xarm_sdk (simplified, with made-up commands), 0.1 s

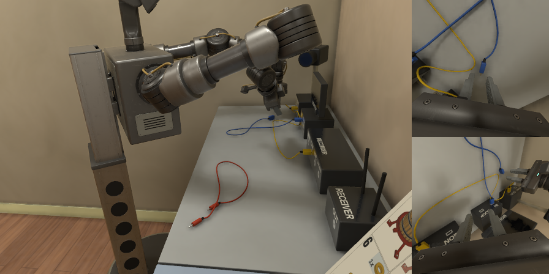R 510 -186 1005, 57 34 -75, 34 73 59, 36. L 654 48 909, 0 0 -100, -15 99 0, 27. Base. Camera -130 -1094 1391, 32 85 -41, 92 -38 -7
right.set_servo_cartesian([509.6, -185.6, 1004.8, 141.7, 17.4, 141.4])
right.set_gripper_position(276)
left.set_servo_cartesian([654.3, 47.7, 908.9, -180.0, -0.3, -171.4])
left.set_gripper_position(207)
base.move(0.0, 0.0, 0.0)

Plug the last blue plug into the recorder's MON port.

right.set_servo_cartesian([509.8, -185.4, 1004.8, 141.7, 17.4, 141.4])
left.set_servo_cartesian([654.4, 47.6, 907.7, -179.9, -0.3, -171.4])
base.move(0.1, 0.0, 0.0)
